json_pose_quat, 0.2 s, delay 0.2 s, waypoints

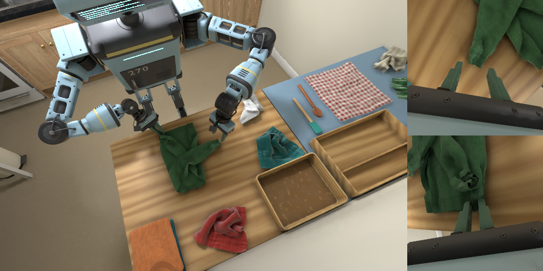R 327 -61 824, 42 42 -80, -1 -88 -47, 14. L 499 195 896, 8 -17 -98, -94 -35 -1, 48. Base. Camera 888 6 1704, -45 13 -88, 37 93 -5
{"right": {"position": [0.327, -0.061, 0.824], "rotation": [0.234, -0.948, 0.055, -0.207], "gripper": 0.014}, "left": {"position": [0.499, 0.195, 0.896], "rotation": [0.049, 0.818, -0.567, 0.082], "gripper": 0.048}, "base": [0.000, 0.000, 0.000]}

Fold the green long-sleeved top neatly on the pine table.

{"right": {"position": [0.326, -0.052, 0.833], "rotation": [0.235, -0.948, 0.057, -0.208]}, "left": {"position": [0.499, 0.194, 0.896], "rotation": [0.049, 0.816, -0.570, 0.080]}, "base": [0.001, 0.000, 0.000]}
